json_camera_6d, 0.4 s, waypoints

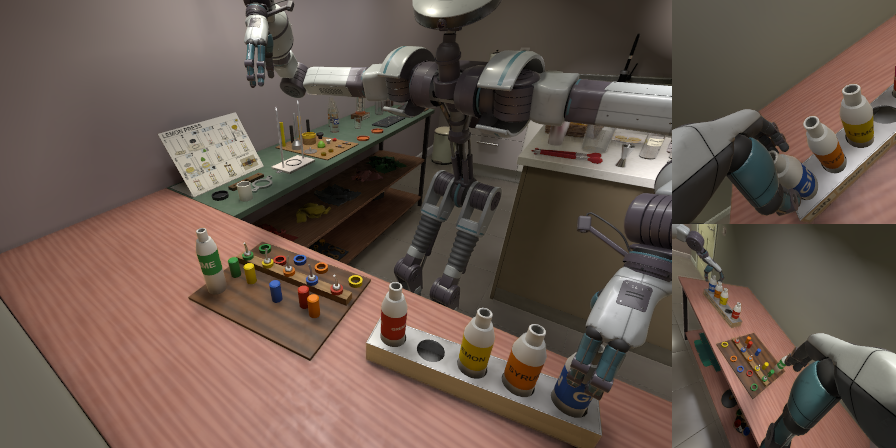R -222 -459 1079, 4 85 52, -11 52 -85, 119, tips 21 -14 152, 30 130 154, 6 130 155. L 418 229 573, 4 85 52, 63 -42 65, 66, tips 22 -15 153, 34 -101 155, 9 -101 155. Base. Camera 677, -4 -85 -52
{"right": {"position": [-0.222, -0.459, 1.079], "rotation": [0.993, 0.024, -0.115, -0.111, 0.521, -0.846], "gripper": 0.119, "thumb": [0.021, -0.014, 0.152], "index": [0.030, 0.130, 0.154], "middle": [0.006, 0.130, 0.155]}, "left": {"position": [0.418, 0.229, 0.573], "rotation": [-0.774, -0.305, 0.554, 0.632, -0.424, 0.649], "gripper": 0.066, "thumb": [0.022, -0.015, 0.153], "index": [0.034, -0.101, 0.155], "middle": [0.009, -0.101, 0.155]}, "base": [0.000, 0.000, 0.000]}

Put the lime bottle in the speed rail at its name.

{"right": {"position": [-0.221, -0.459, 1.080], "rotation": [0.992, 0.021, -0.121, -0.114, 0.525, -0.844], "gripper": 0.119, "thumb": [0.021, -0.014, 0.152], "index": [0.030, 0.130, 0.154], "middle": [0.006, 0.130, 0.155]}, "left": {"position": [0.401, 0.158, 0.540], "rotation": [-0.775, -0.306, 0.554, 0.631, -0.425, 0.649], "gripper": 0.066, "thumb": [0.022, -0.015, 0.153], "index": [0.034, -0.101, 0.155], "middle": [0.009, -0.101, 0.155]}, "base": [-0.001, 0.000, 0.000]}
